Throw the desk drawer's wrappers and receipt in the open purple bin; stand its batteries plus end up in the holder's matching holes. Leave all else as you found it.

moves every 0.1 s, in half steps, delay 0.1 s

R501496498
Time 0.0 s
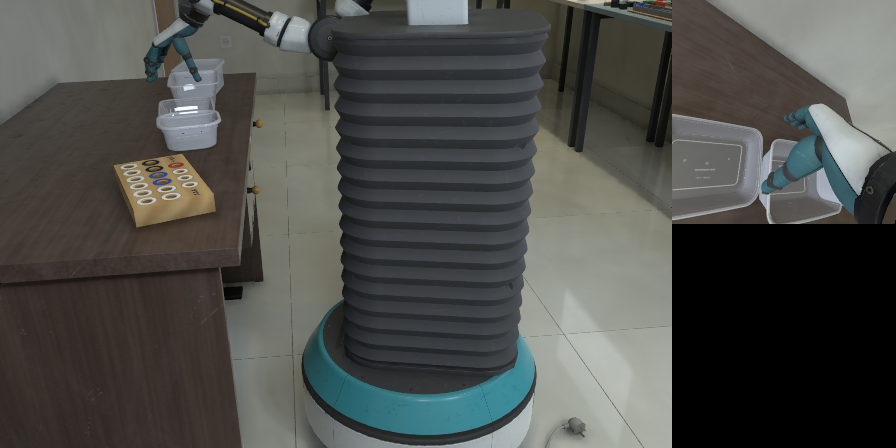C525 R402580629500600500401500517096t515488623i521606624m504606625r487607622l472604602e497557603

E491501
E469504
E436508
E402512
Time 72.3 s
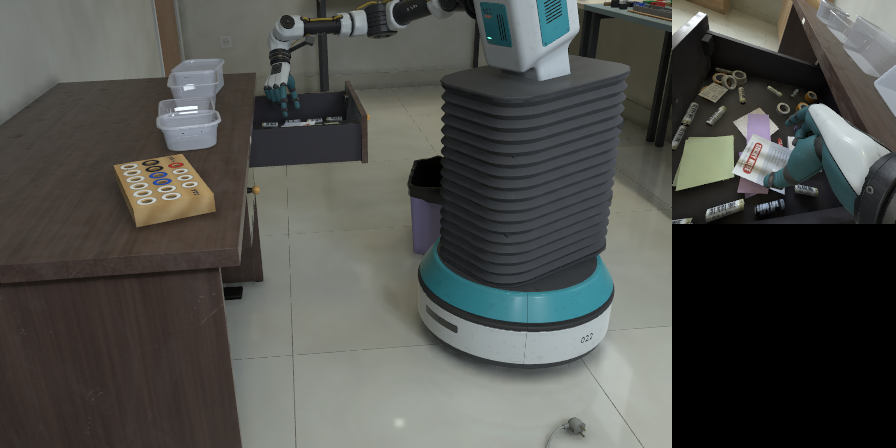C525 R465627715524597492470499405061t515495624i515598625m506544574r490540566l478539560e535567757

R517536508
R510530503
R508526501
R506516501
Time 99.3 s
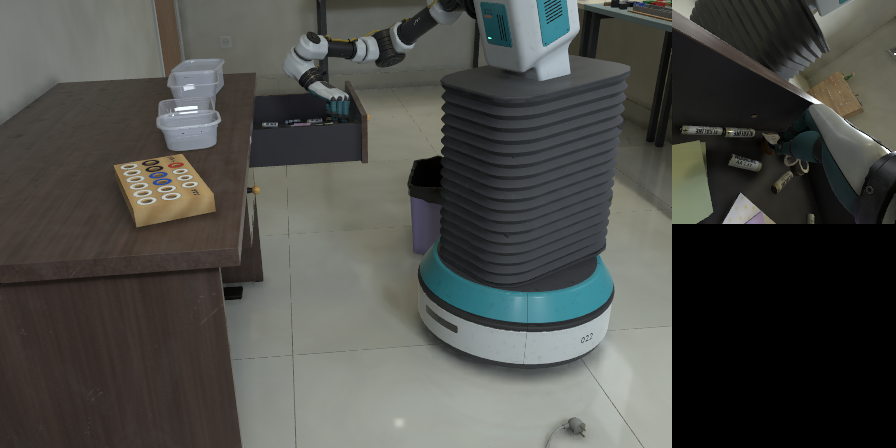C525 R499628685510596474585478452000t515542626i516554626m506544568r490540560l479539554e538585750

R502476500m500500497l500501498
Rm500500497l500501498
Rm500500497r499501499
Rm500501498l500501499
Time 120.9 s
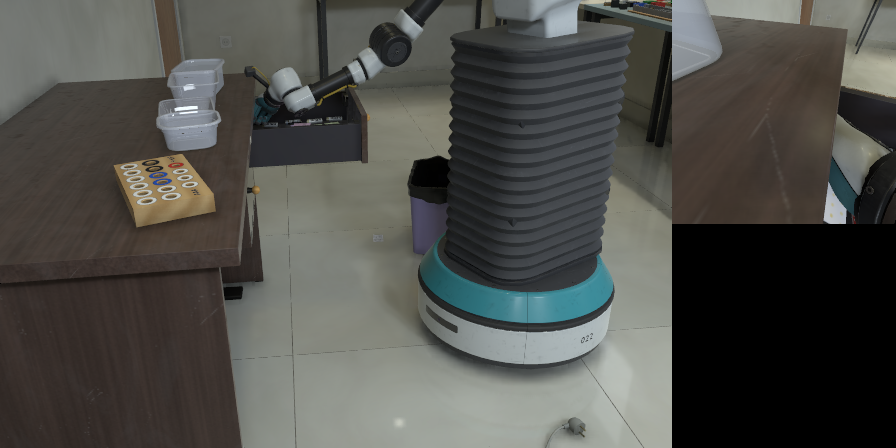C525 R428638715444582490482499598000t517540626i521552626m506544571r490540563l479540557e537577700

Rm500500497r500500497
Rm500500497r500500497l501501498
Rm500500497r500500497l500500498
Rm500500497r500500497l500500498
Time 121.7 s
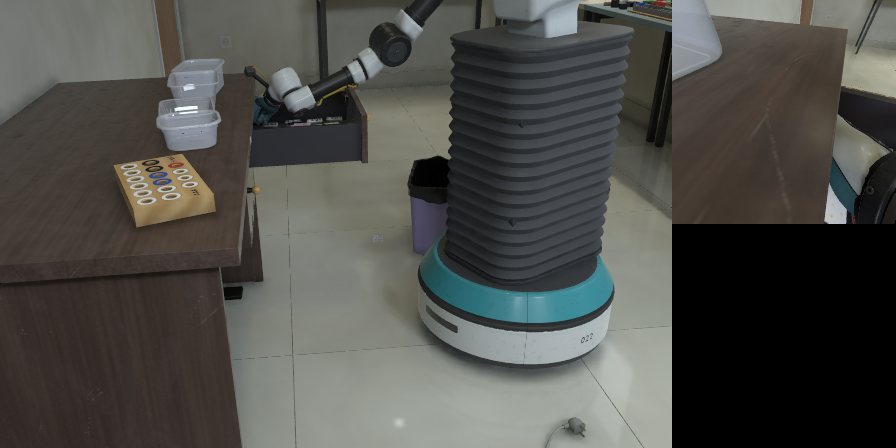C525 R427638715444582490482499598000t516541626i520553626m506544564r490541558l479541552e537577700

Rr500501499l500501499
hold
Rr500502499
hold
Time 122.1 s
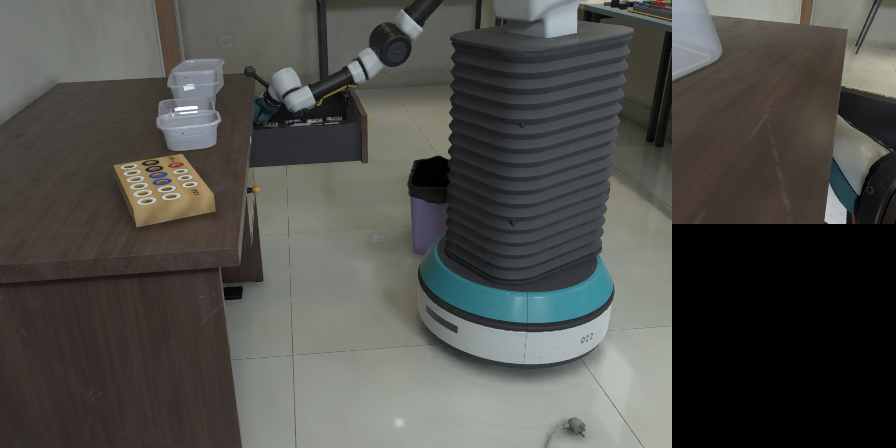C525 R427638715444582490482499598000t516541626i520553626m506545563r490542556l478542551e537577700

hold
R505494503
R507492509
R511486517
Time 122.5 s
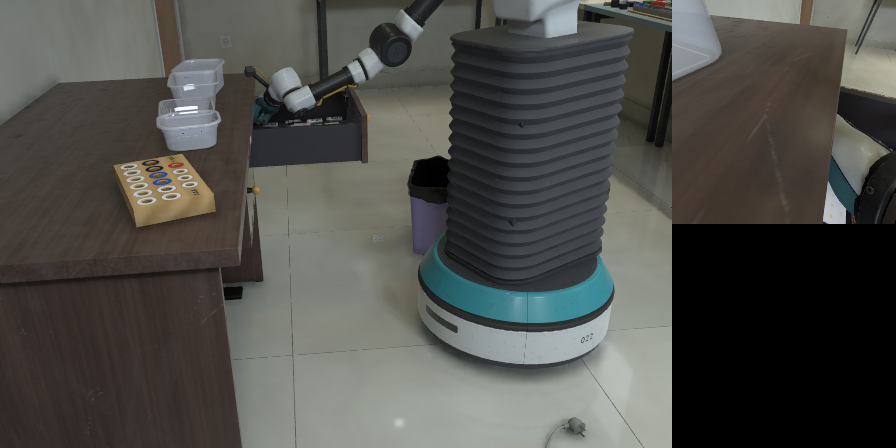C525 R428637717444582491482499598000t516541626i520553626m506545563r490543556l478542551e537577700

R511482521t500514495i499486494
R516480524t500510497i498489496
R520480523t500509497i499490496m500500501r500500501l500499501
R530476522i501490497m500500502r500500502l501499502
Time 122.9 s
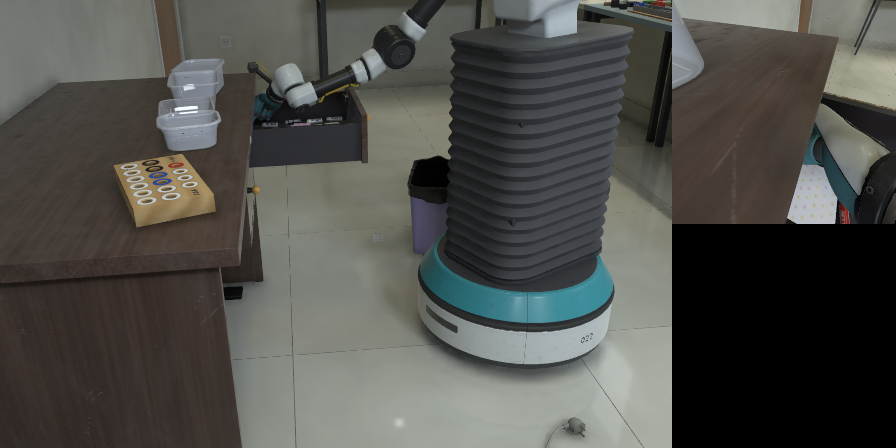C525 R430635720444582491482499598000t513541625i516553626m506545563r490543556l478542551e541580706

R539470516m500500503r500499502
R554464508r500499502
R563458502l500500501
R572454497t503511497i502490497
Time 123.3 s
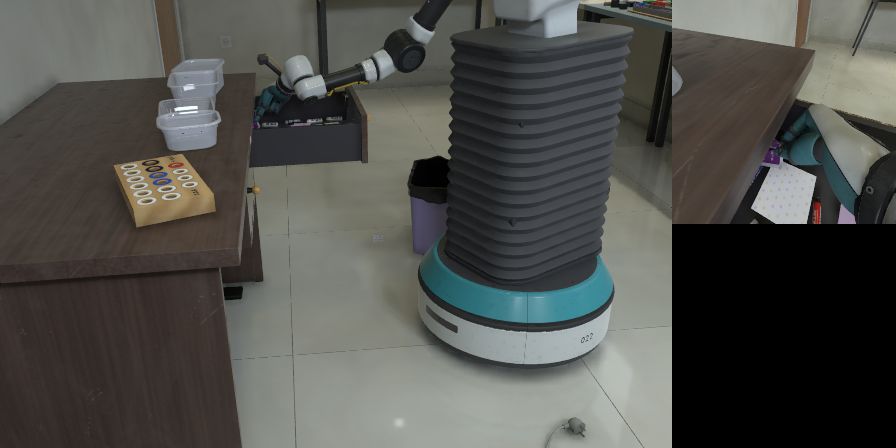C525 R440629723444582491482499598000t513540625i516552626m506545566r490542559l479541553e551585716

R576454494t503512496i502488496r500501499
R572458493t503514496i502487495m500500498l500500499
R560464495i502486495r500501498l500501498
R538478494t503516495i503485494m500500498
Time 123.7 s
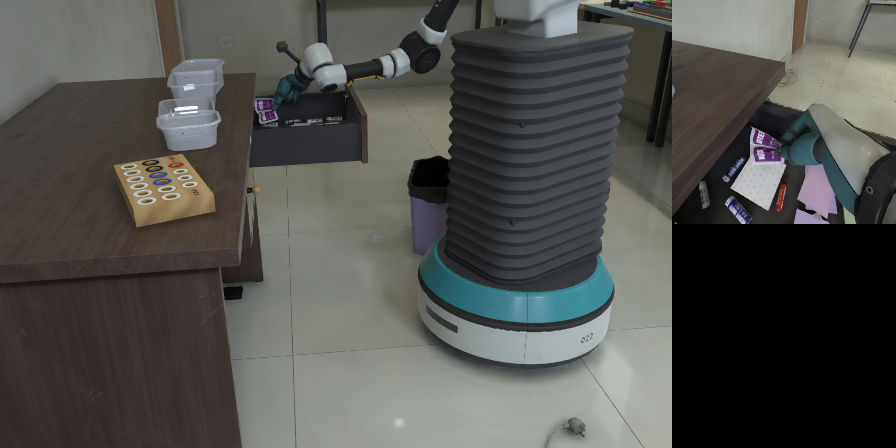C525 R453621722444582491482499598000t513541626i516552626m506545565r490542558l478541553e562587725

R516488498t503516495i503484494m500500498r499501498
Rt503514496i502486495l500500499
Rt501510497i499489496
R502496500t501509497i499491497m500500502r500499501l501499501
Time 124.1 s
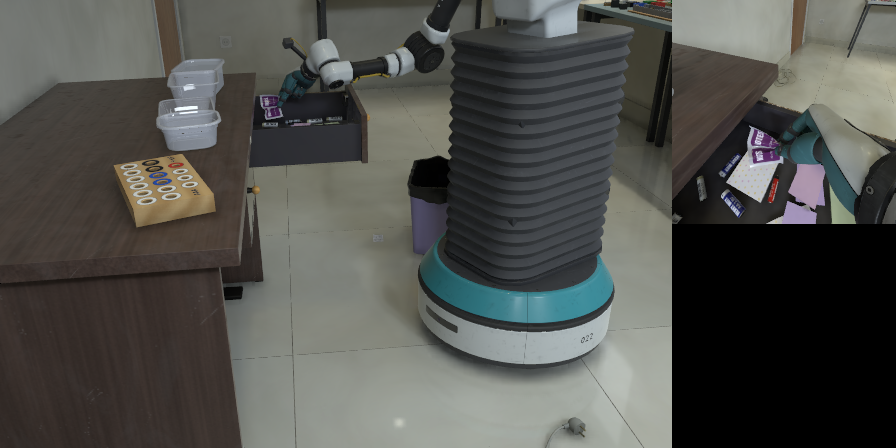C525 R455620721444582491482499598000t513541626i517552626m506545563r489543556l478542551e563587726

Rr500499502
Rm500500503r500499502l501499502
hold
Rr500500501
R504488499
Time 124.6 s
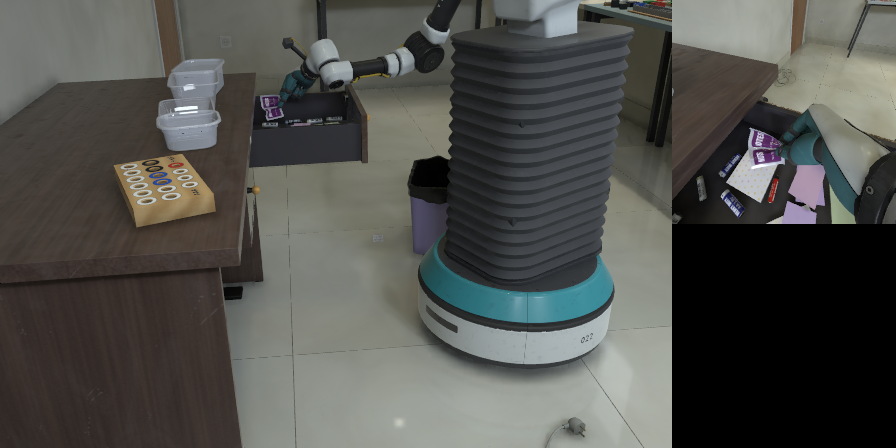C525 R455620721444582491482499598000t513540625i517552626m506545566r490542559l478540553e563587726

R506474499m500499501
R510464500
R516464502
R521460503500502500500
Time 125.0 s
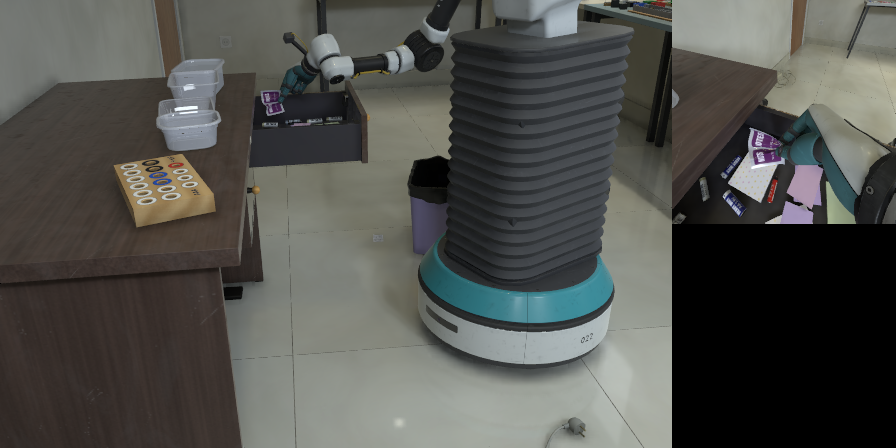C525 R457615722444582491482499598000t513540625i517552626m506544567r490542559l478540553e564586729

R521442505500502502500
R518428513500502502500
R518426528
R515438534505508503500
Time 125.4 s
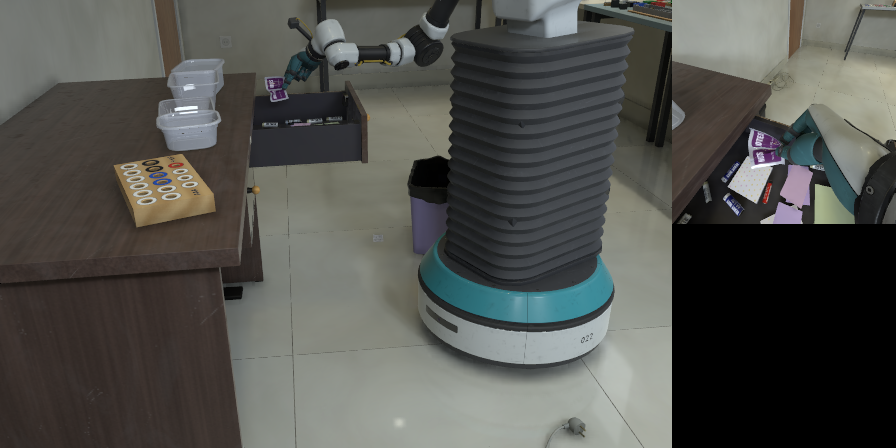C525 R460602726443581492483498599000t513540625i517552626m506544567r490542559l478540553e563582738

R509458533509520509500
R505476519512522510500t503511497i502491497
R501488508507514507500
Rt503510497
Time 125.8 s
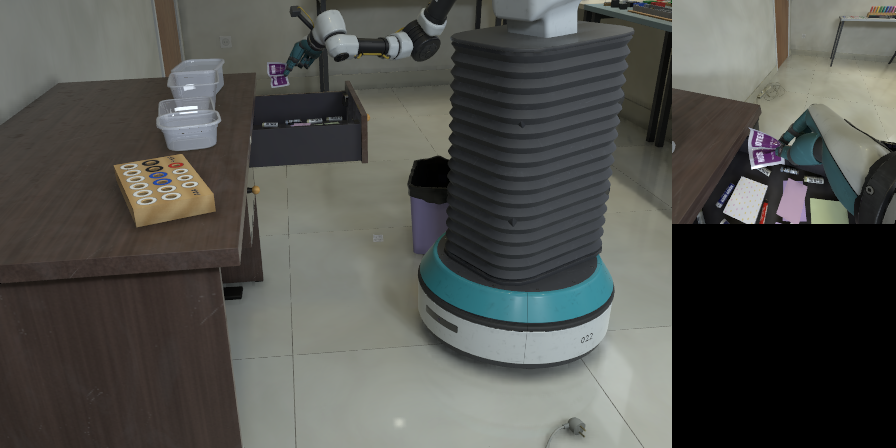C525 R461598729438579503494492600000t513540626i517552626m506544567r490542559l478540553e562581738

R502498500500502500500i501491497
hold
hold
hold
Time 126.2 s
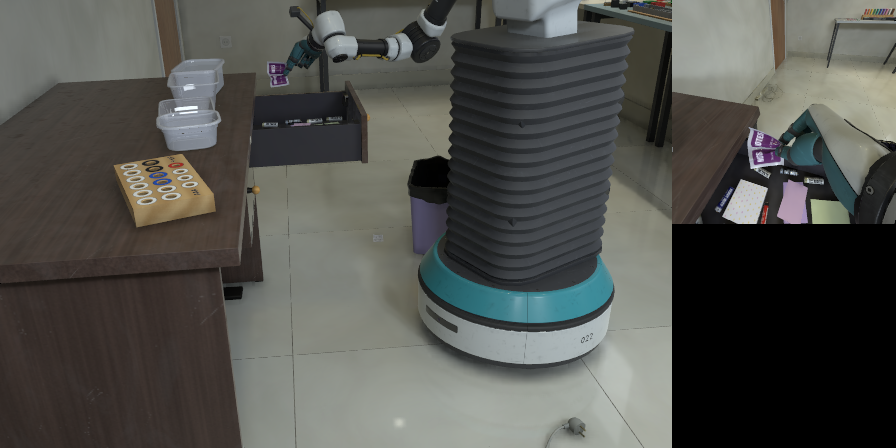C525 R461598730438579503495492600000t513540626i517551626m506544567r490542559l478540553e562582737

hold
hold
hold
hold
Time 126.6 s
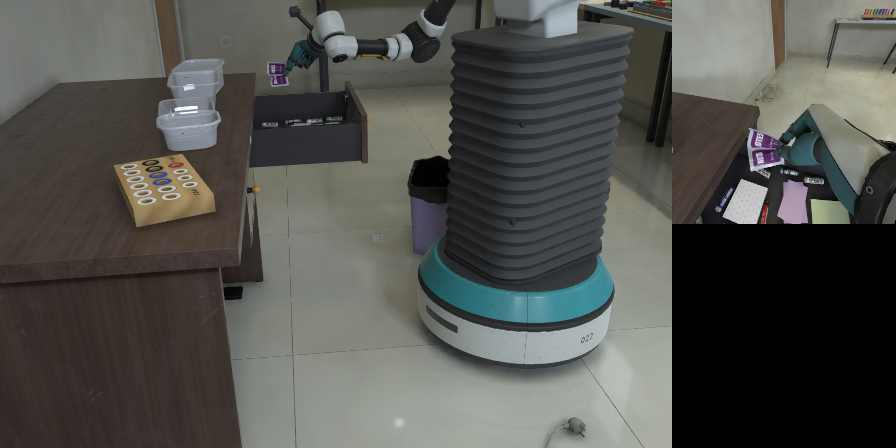C525 R461598730438579503495492600000t513540626i517551626m506544567r490542559l478540553e562582737

hold
R527488530509512505500
R552482561516526510500
R571486578520534513500
R573496580520534511500t502512497i501491497
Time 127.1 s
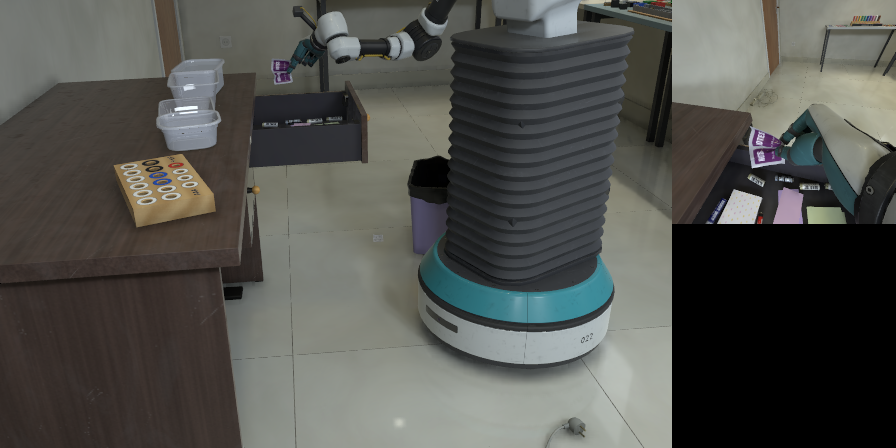C525 R467596737436576515506486599000t513540626i517551626m506544567r490542559l478540553e566579744

R574510576519532507500t502513496i501489496m500501499
R574520574517532503500t503514496i502488496m500501498r500500499l500501499
R575528569514530500500t503515495i502487495m500500497r500501498l500501498
R577532567514526496500t503514496i502488496m500500497
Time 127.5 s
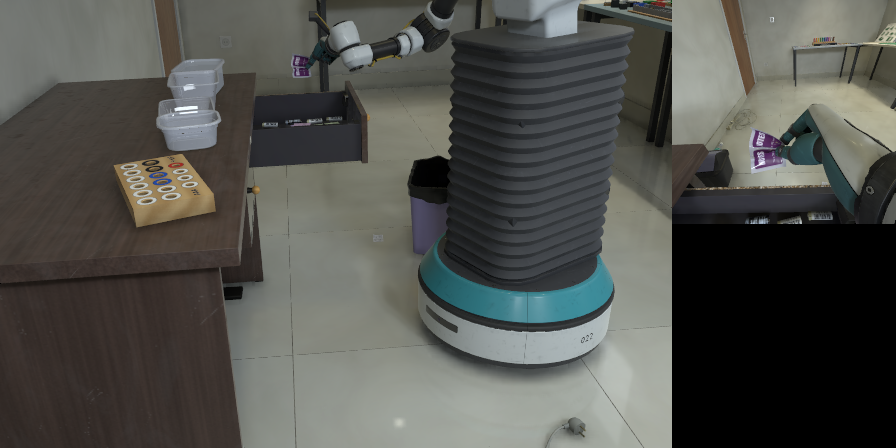C525 R482600755439569539530474592000t513539626i517551625m506544565r490542558l478541552e573575752

R579538565511524494500t502511497i500492497m500500499
R576542561509522491500i501492497m500500501r500499501l501500501
R576548557506520487500m500500502
R575550555504520485500m500500502r500499502l501499502
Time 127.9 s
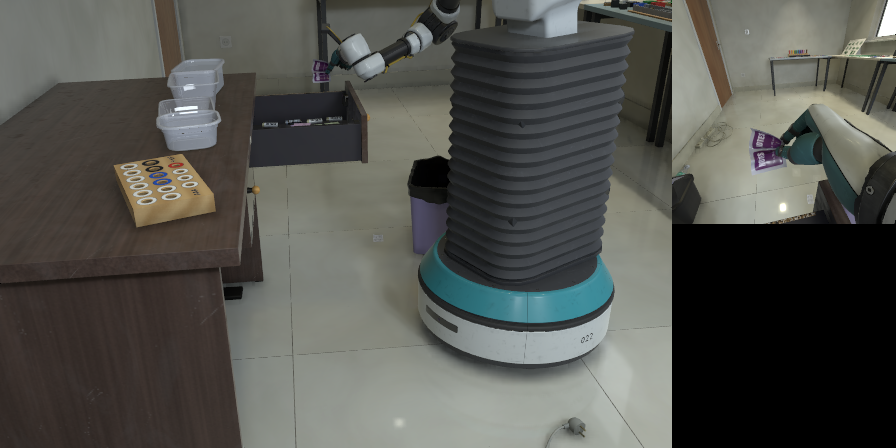C525 R496607766448569550540467586000t513540626i516552626m506544564r490542558l478541552e580571758

R575554551502518484500m500500502
R574556549499518482500
R576560545495518481500
R574562545493518481500
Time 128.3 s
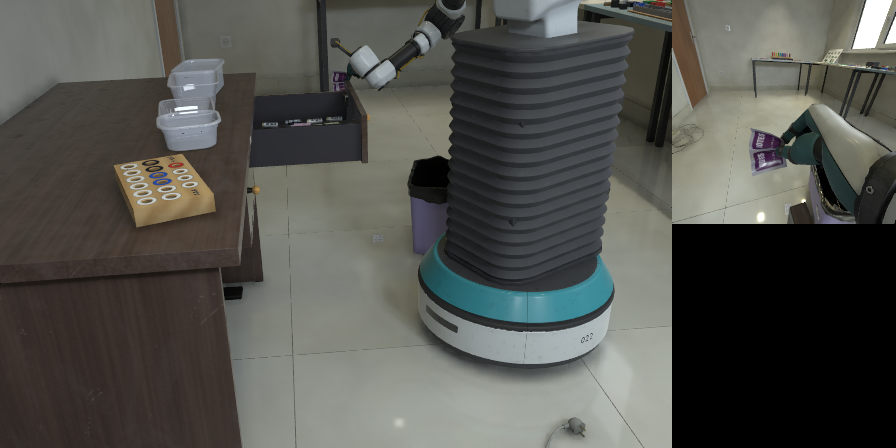C525 R513620778465575557547462580000t512540625i516552626m506544567r490542559l479540554e585568761

R573564543491516481500
R573564541491516481500
R573566537487516484500
R572566535485516484500
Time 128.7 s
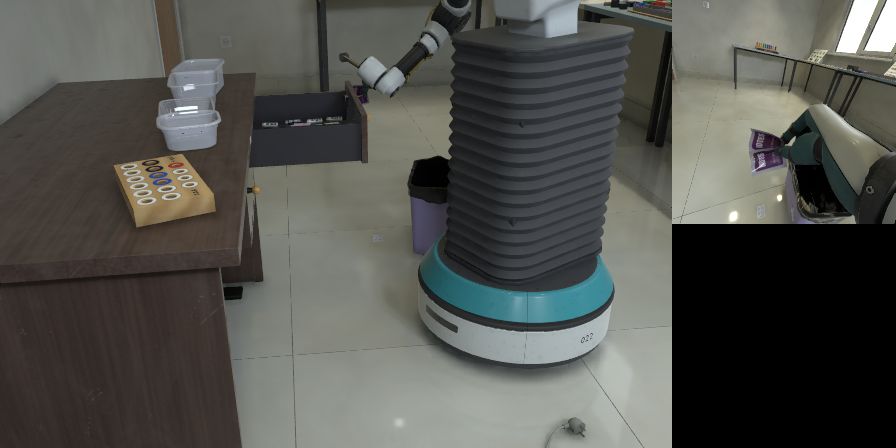C525 R526632785479581555550460577000t512540625i516552626m506544567r490542559l479540554e590567762

R574566533485514484500
R576568531483512484500t503512497i502489496
R575568527482512487500t503511497i502490497m500500499r500501499l500500499
R575568525480512487500r500500499
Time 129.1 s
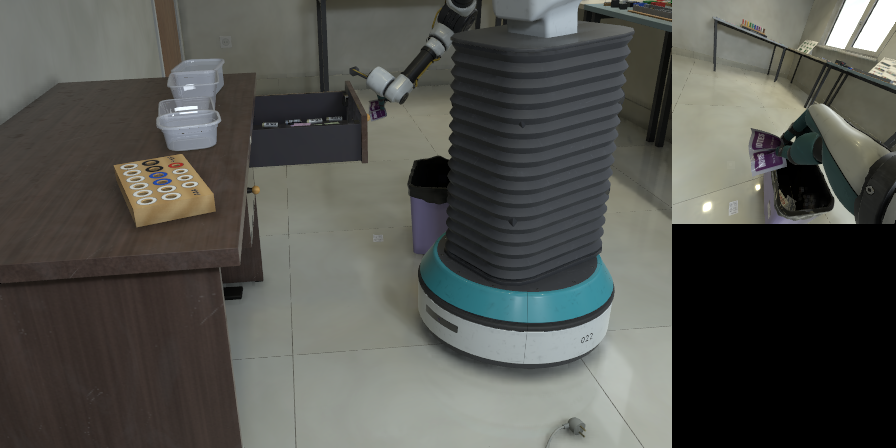C525 R541646791492588547553463576000t512541626i517552626m506544567r490542559l479540554e595568762

R578568522480510489500t503511497i502488496r500500499
R580570520478508489500t503513496i502488496m500500499r500500499l500501499
R579568516478508491500t503514495i502487495m500500498r500501499
R581568514477508493500t502516495i501486495r500501498l500501499
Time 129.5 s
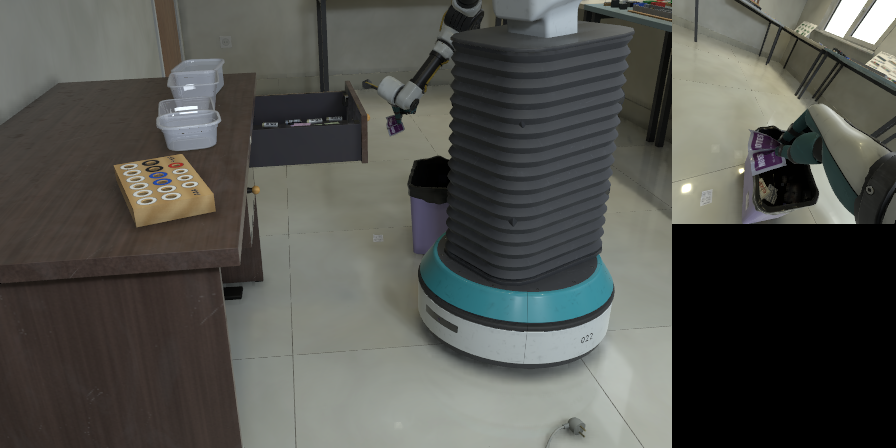C525 R558663796503594533556471578000t514540626i519551626m506544565r490542558l478541552e600569760

R583568511477508495500t502517495i501485494m500501498
R584566509477506497500l500500499
R582564508476506502500
R584564507476506504500
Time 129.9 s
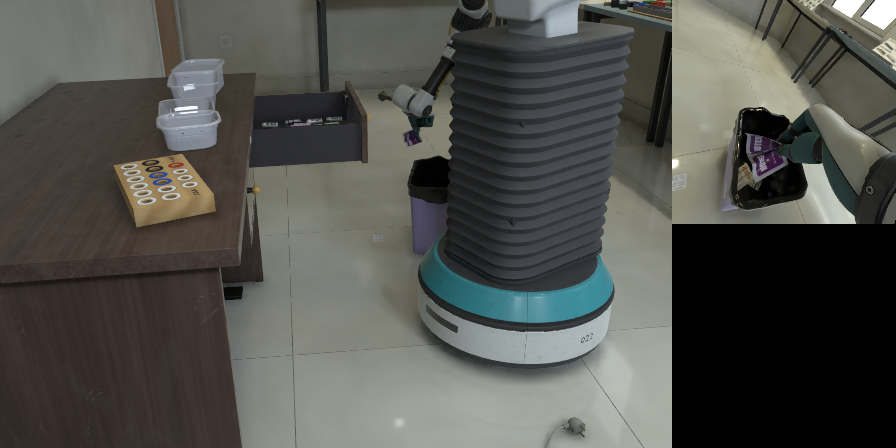C525 R574677797505598518559482579000t514542625i522551626m506545563r490543556l478541551e606571758

R585564503477508506500
R583564499477508508500t503514495
R567562500483506509500
R546556499489504506500
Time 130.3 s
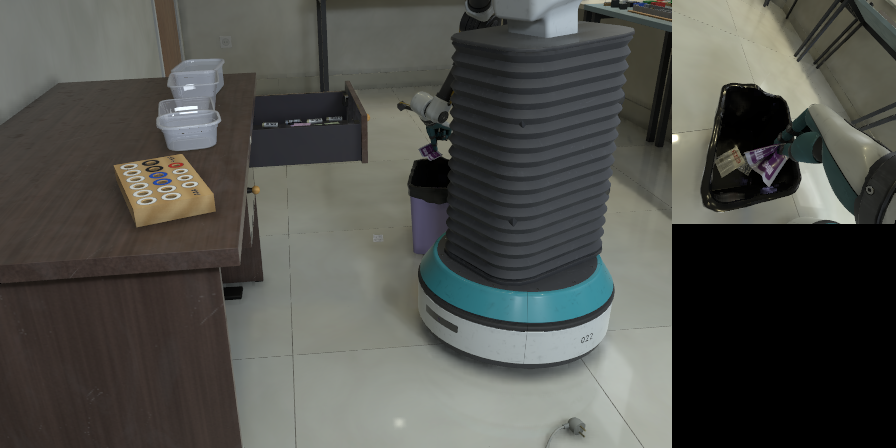C525 R590690798501600503563497577000t512544625i522550626m506545563r490543556l478541551e610574753

R522542497494502503500
R508526499
R500512500t504512496i497488495
Rt504508498i497492497
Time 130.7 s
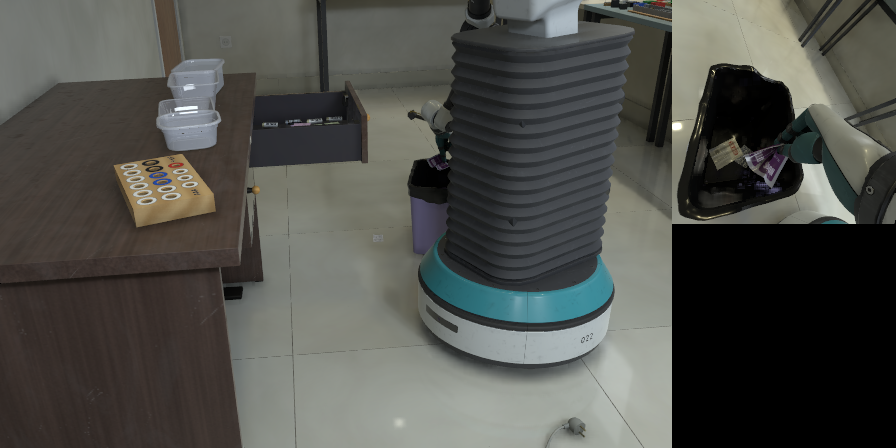C525 R593697797500600500564500577000t511544625i520550625m506545563r490543556l478541551e607580747

R500496498t505507498i498492497m500499502r500500501l501500501
Rr500499502l501500502
Rm500499503l501499502
Rr500500502
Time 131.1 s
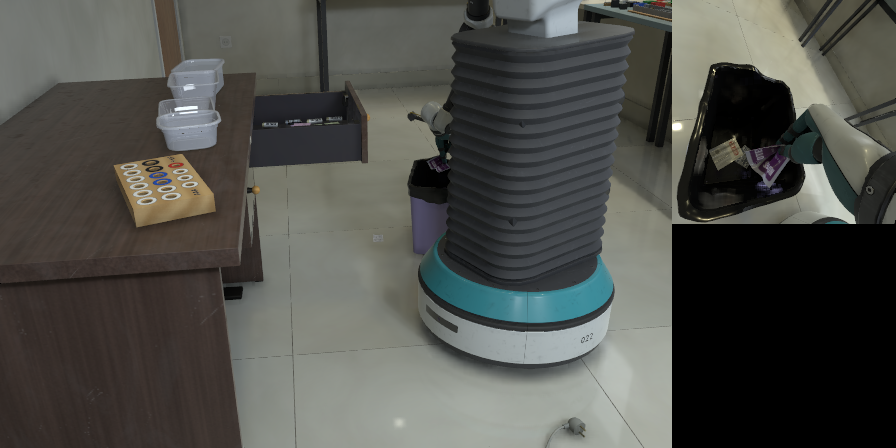C525 R593697797500600500564500577000t508543624i517550625m506544565r490542558l479541553e607580747

R500500498
R502510500m500500501l500500501e498516498
R504526501e498532500
R506542501e493548497
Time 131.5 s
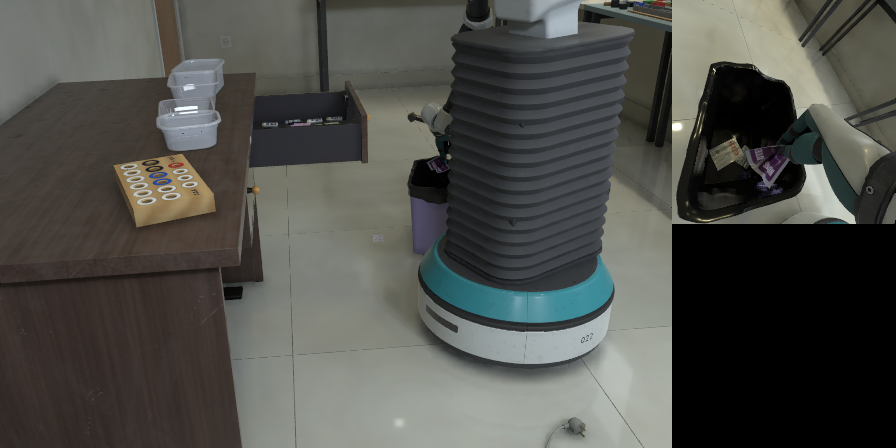C525 R594700798500600500564500577000t508543624i517550625m506544567r490542559l478540554e606583746

R502552502e481560485
R502550500502500498500r500499500e481556485
R502546500e489552492
R500542498e496548501
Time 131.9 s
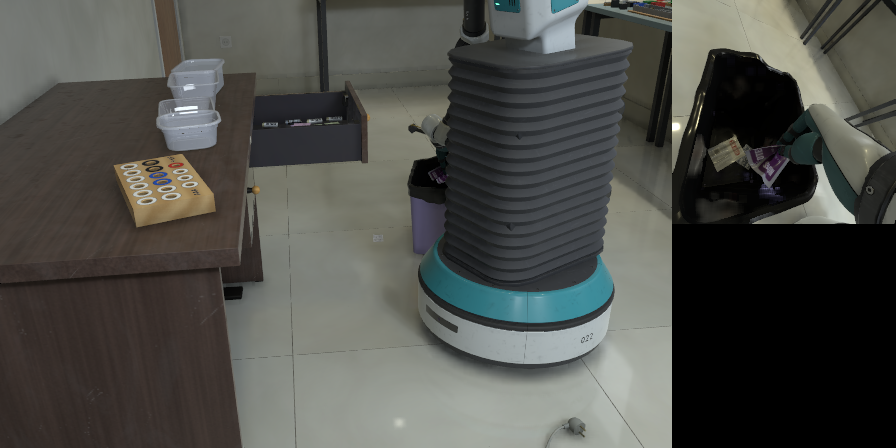C525 R594711798502600501564498577000t508543624i517550625m506544567r490541559l478540554e604594744

R498544498e494548501
R495544497498500502500e494546501
R495542497e496544503
R493530495e504532514
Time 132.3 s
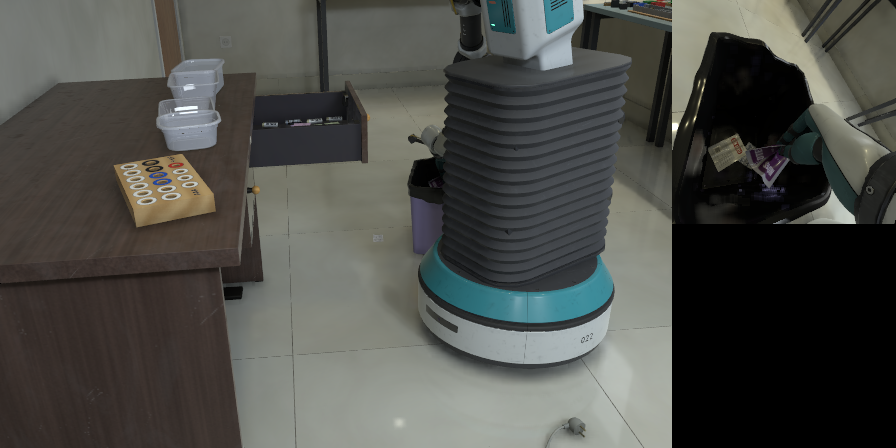C525 R594720798500600500564499577000t508543624i517550625m506544567r490541559l478540554e603602744

R495516497e503518510
R495502497500500502500
hold
R502496500
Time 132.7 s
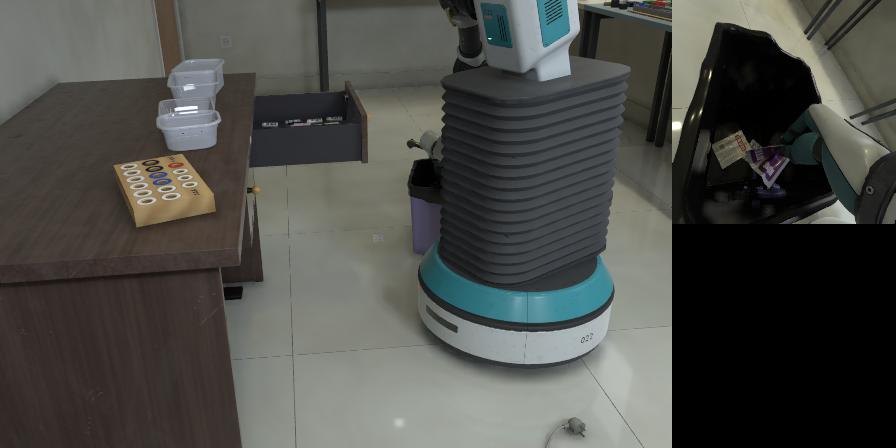C525 R593722797500600501564500577000t508543624i517550625m506544567r490541559l478540554e604604746

hold
hold
Rt507505499i501494498m500500501
R500494500t507495501i500505501m500500503r500500502l500500502
Rt506482501i498518501m500500506r500498503l500499504
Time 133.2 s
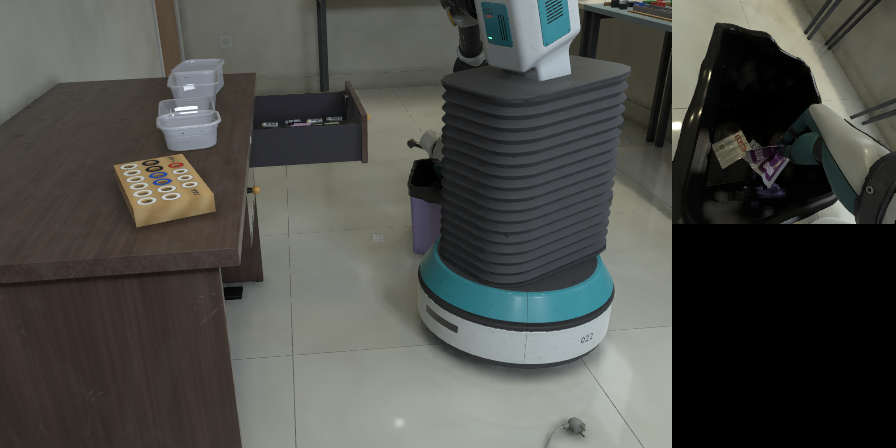C525 R593722797500600500564500577000t508542625i517550625m506544568r490541560l478540555e604604746

Rt506478500i497526501m500500506r500497504l500500503
R502494500t502482499i498522499r500498503l500500502
Ri500510499r500500502l500500502
R502492500i500501499r500502502l501499502
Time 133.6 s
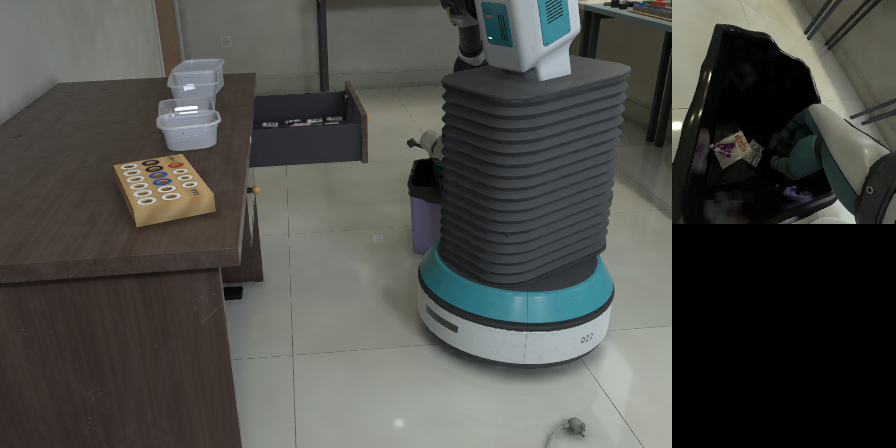C525 R593721797500600501564500577025t515519624i515575626m506544574r490539564l478540559e605604747

R500492498t500499500
hold
hold
hold
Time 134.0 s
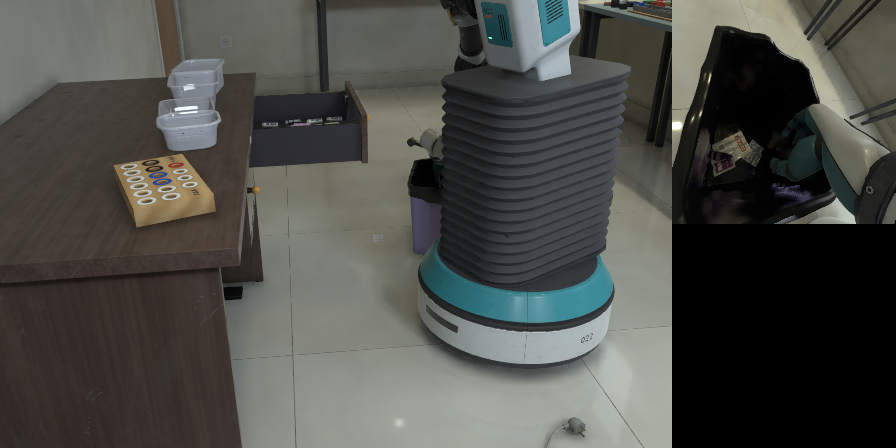C525 R593721797500600501564500577025t515519624i515574625m506544574r490540566l479539560e605603747

hold
hold
hold
hold
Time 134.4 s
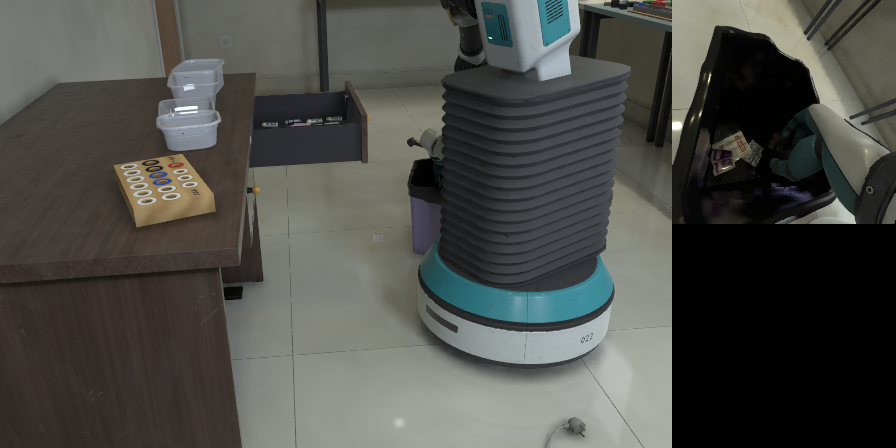C525 R593721797500600501564500577025t515519624i515574625m506544574r490540566l479539560e605603747

hold
hold
hold
hold
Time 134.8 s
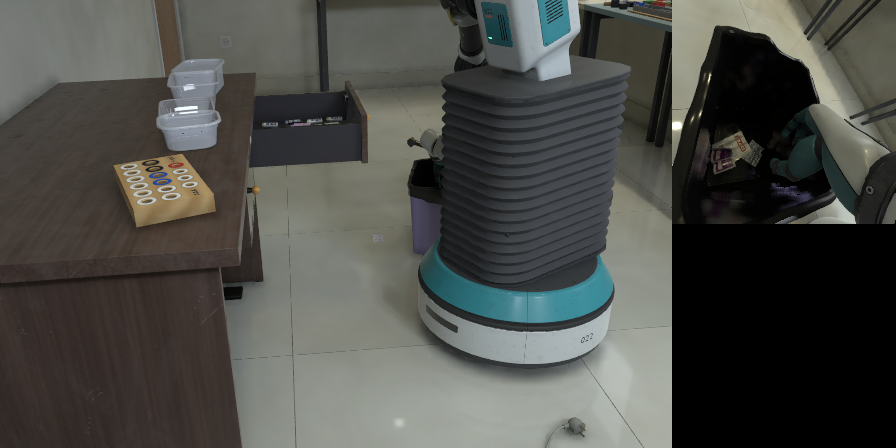C525 R593721797500600501564500577025t515519624i515574625m506544574r490540566l479539560e605603747

R486490498502484498500t500506500i500495500
R469482496503464496500
R450470491507442493500t500505500i500495500
R435460484511428492500t500505500i500495500
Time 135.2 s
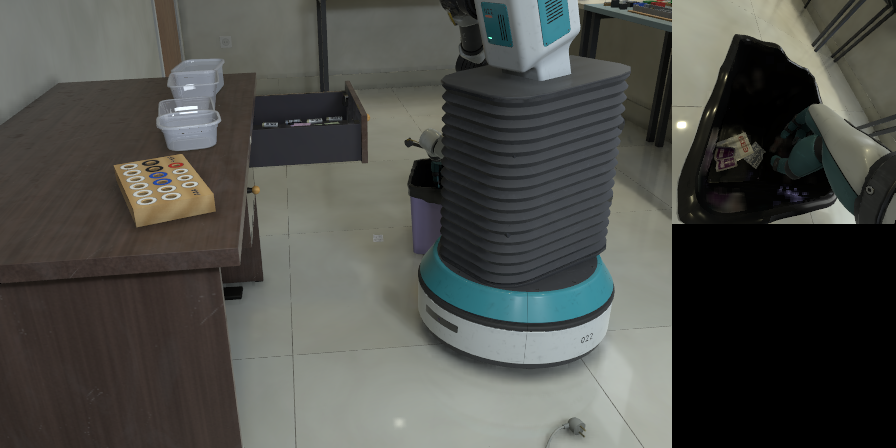C525 R587718797502600503547496588017t515524624i515570625m506544574r490540566l479539560e607601748

R424452476515420492500t500504500i500495500
R419444469519414493500t500505500i500495500
R418440459522414497500t500505500i500495500
R419436450524416501500t500505500i500495500
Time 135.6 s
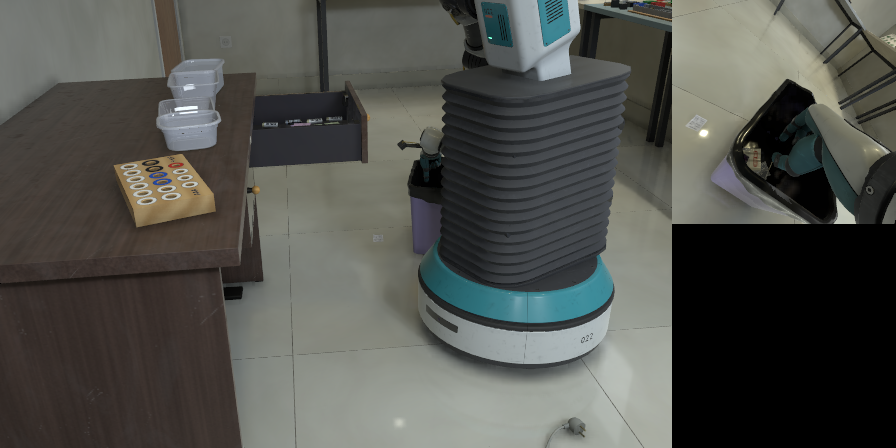C525 R570707791501598518486482597008t515531625i515563626m506544574r490540566l479539560e613596751

R422432442525418503500t500505500i500495500
R425428437527418504500t500505500i501494500
R430426433527422506500t500505500i501494500
R432426428529424508500t500505500i501494500
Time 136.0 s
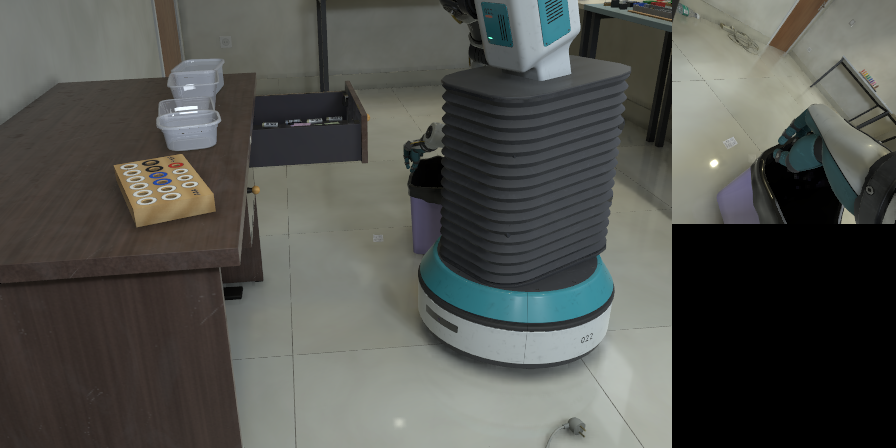C525 R555693779485593532440465572000t515537625i516556626m506544574r490540566l479539560e617590754

R435422424532426512500t500505500i501494500
R439420421532428516500t500505500
R445418419533430520500t500504499i500496499
R448416414533432522500t501508497i501491497m500500498r500500498l500500498
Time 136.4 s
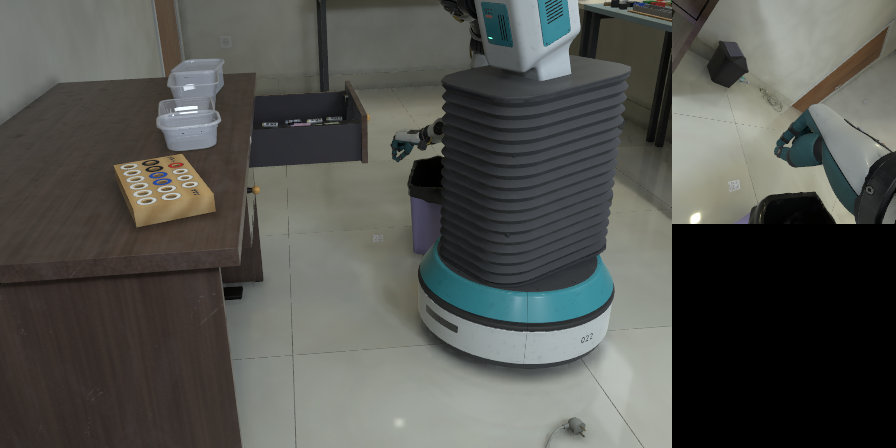C525 R543677764459582539420447528000t515541625i516552626m506544574r490540566l479539560e618584757

R454414413532436526500i501492497m500500497r500500497l500500497
R458414413530438530500t500505498i501494498m500500497
R462412410529440532500m500500497r500500497l500500498
R465410408527442537500i501495499m500500497l500501498
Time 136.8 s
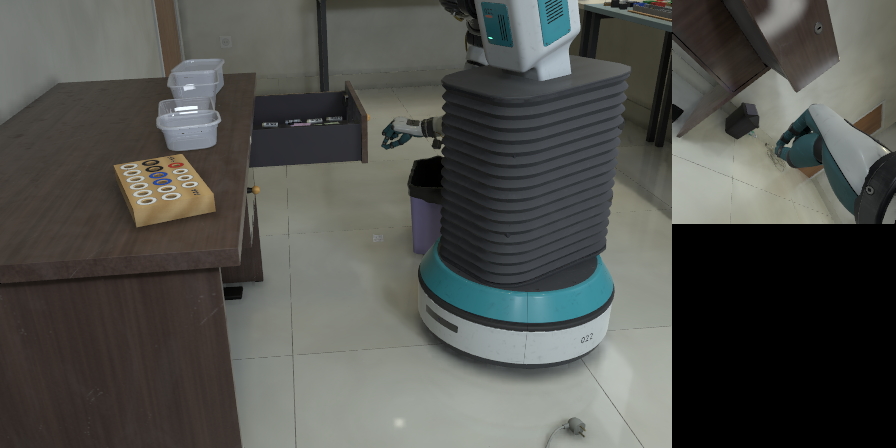C525 R534660746430564532430431484000t515541624i517552626m506544570r491540562l479539556e614579762

R469408407521444539500t501504499r499501498
R473408407518446542500
R476410408514450543500
R480414414510454541500t500504499i500499500m500500501r500500501
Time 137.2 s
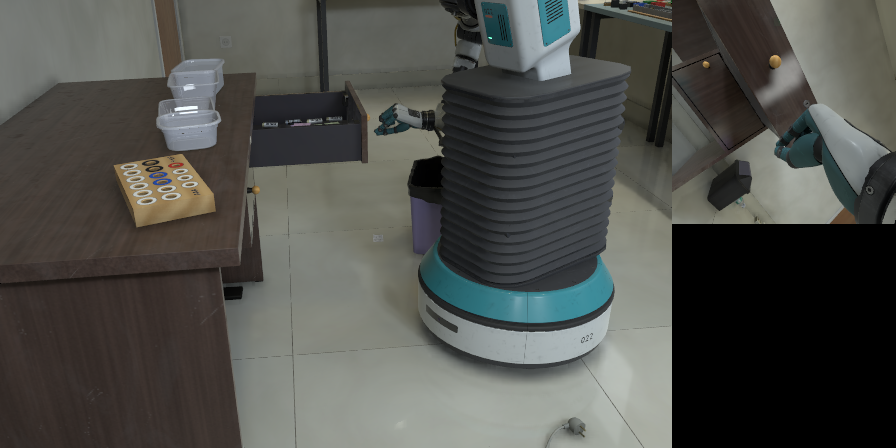C525 R529644730410542512457420458000t515539625i517550625m506544568r490541561l478540555e606576767

R482422426507460537500m500500502r500500502l501499501
R481432436504466532500t500506498i500497499
R472458457501480520500i501496498r500500501
R467480478499490510500m500500499r500500499l500500499
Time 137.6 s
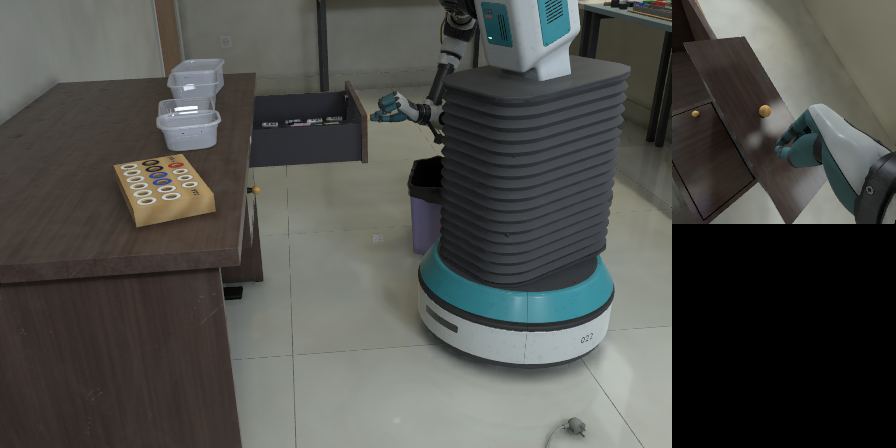C525 R524631717403522492485415449000t515541624i517552626m506544570r490541562l479539556e596574770

R475492493l500501499
R490496497i501496499
Rm500500499
hold
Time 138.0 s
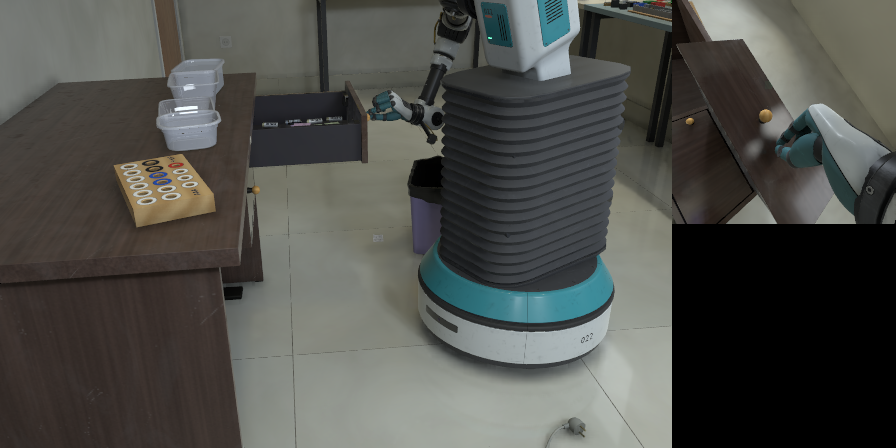C525 R521631715403521491487415449000t515541624i518552626m506544568r490541561l479540555e593575770

hold
R488498500
R476498499502502500500r500501499
R471498498
R479498497
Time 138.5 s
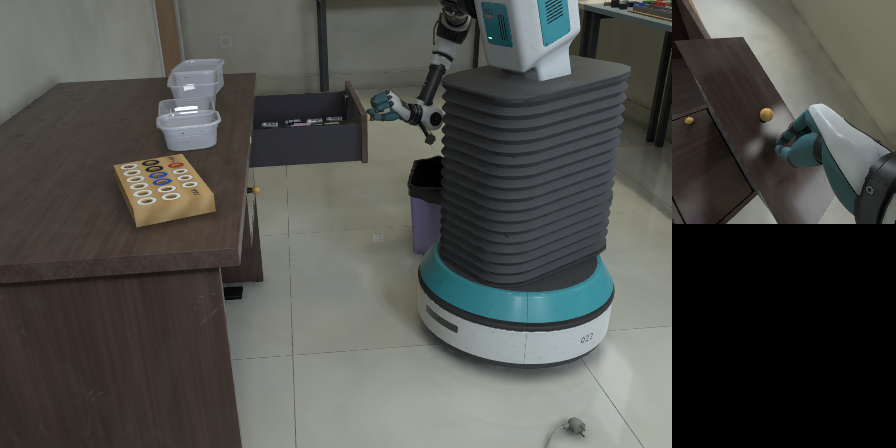C525 R518631716403521492486415449000t515541624i518552626m506544568r490541561l479540555e591576770

R486498498t500503499
R490498497
R490498499
R486498498i500497499
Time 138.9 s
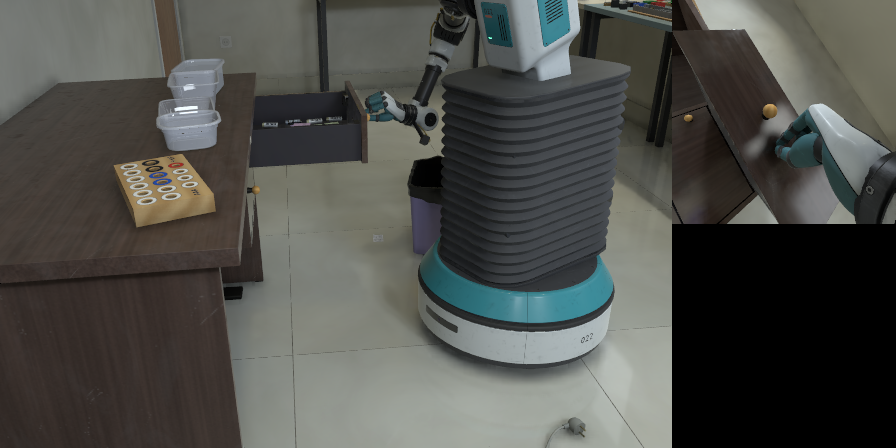C525 R515631715403521492486415448000t515541624i518552626m506544568r490542561l479540555e590576770

R477498497
R471498498
R465498497
R461498497t500503498
